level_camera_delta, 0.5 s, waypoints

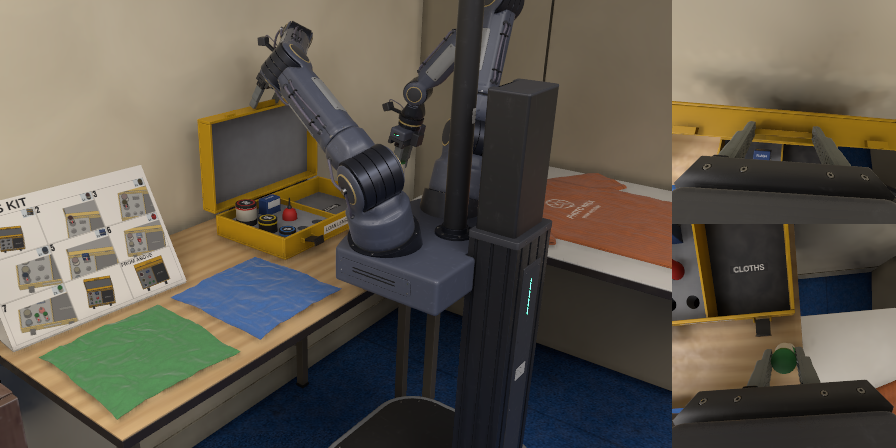R 183 605 1904, -17 97 15, 63 0 78, 32. L -200 436 1967, -43 83 35, 63 0 78, 80. Base. Camera 778, 0 38 92, 100 0 0

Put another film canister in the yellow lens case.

R500500500500500500497 L464508529498500498494 B500500500
